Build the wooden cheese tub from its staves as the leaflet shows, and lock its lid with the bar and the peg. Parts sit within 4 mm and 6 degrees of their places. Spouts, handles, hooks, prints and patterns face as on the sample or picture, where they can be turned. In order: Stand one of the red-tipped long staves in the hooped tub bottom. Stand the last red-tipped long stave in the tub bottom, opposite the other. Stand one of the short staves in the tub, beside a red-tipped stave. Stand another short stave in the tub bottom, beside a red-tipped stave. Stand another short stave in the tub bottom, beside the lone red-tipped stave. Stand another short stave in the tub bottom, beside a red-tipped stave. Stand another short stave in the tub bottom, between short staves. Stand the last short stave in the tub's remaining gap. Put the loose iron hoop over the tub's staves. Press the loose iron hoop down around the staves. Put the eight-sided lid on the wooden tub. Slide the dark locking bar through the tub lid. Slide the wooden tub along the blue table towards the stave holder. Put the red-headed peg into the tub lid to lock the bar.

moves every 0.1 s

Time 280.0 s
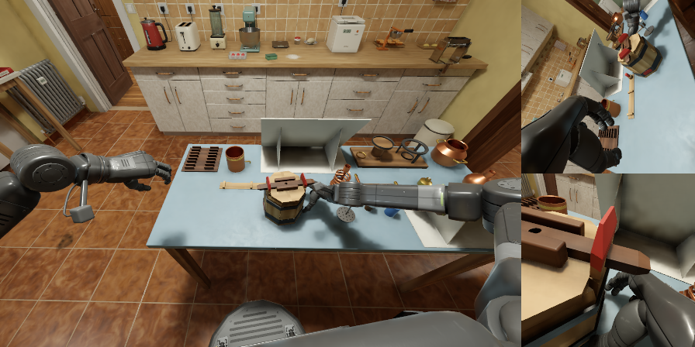C548 R541659359457590495494503600074t515502624i524591625m507591625r490540566l478539559e614573296 L426605335494594534415513449035t515478624i524428625m506428625r490460566l479461560e369580245 E492548

R487499498e495503504
R482499497t501501500e493504506
R478498497e491506507
R475499496t506504501i500498500e490508507
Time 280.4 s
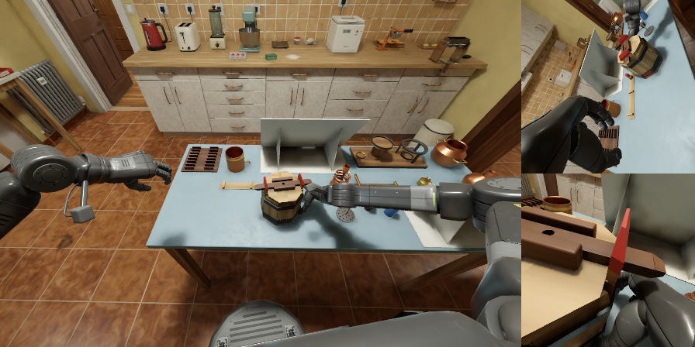C548 R536660358457590495495503600076t511500624i523592625m507591625r490540566l478539559e612575298 L426605336494594534415513449035t515478624i524428625m506428625r490460566l479461560e368580245 E492548

R476499496t506504501e490508507
R476498496t507504501e490507507
R476498496i501497500e490507507
R476498496t507505500i501496500e488508508
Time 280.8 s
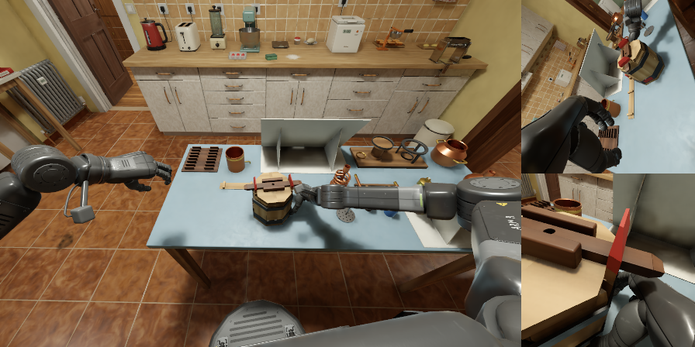C548 R526660357457590495495503600076t513501624i523593625m507591625r490540566l478539559e608577301 L426605336494594534415513449035t515478624i524428625m506428625r490460566l479461560e369580245 E492548

R477499496e488507508
R477498496t506505500i501495501
R476498496t505506501
R476498496t505506501i501494501
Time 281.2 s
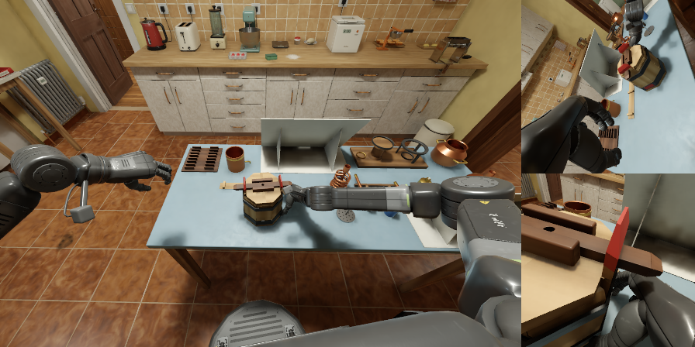C548 R518660356457590495495503600076t516502624i524593625m507591625r490540566l478539559e603580304 L426605335494594534415513449035t515478624i524428625m506428625r490460566l479461560e369580245 E492548

R476498496i501493501
R476498495
R476498495t504506501
R477498496i500492501
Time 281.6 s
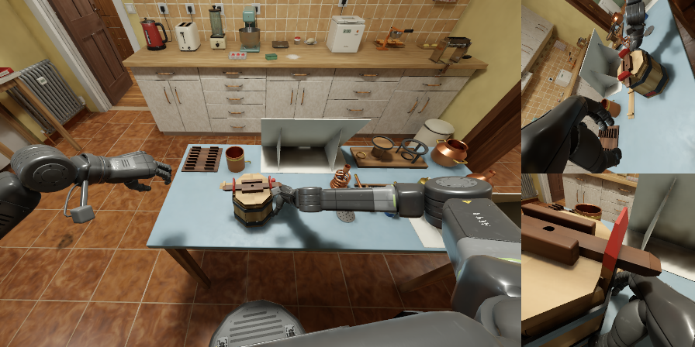C548 R509660355457590495495503600075t516502624i524593625m507591625r490540566l478539559e598583306 L426605335494594534415513449035t515478624i524428625m506428625r490460566l479461560e369580245 E492548

R479498496t503507501e486504507
R482499496e487503507
R485499496t500505500i500497500m499498500e489503505
R488498497t500509500i500496500m499496500r500500498l501501499e492503504
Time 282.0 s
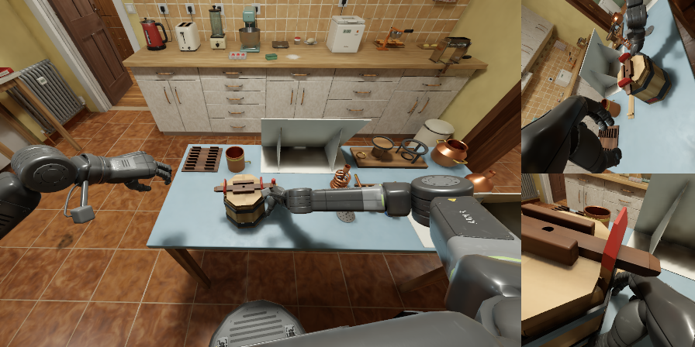C548 R503660354457590495495503600075t516502625i524592626m507590625r490540566l478539559e594585308 L426605335494594534415513449035t515478624i524428625m506428625r490460566l479461560e369580245 E492548

R497496498t500514500i500493500m500493499r500500497l501501497e499499501
R505493500m500495500e506495499
R511491501t503509500m500496500r500500497e510492497
R511491501i500494500r500500497l500500498e511492497
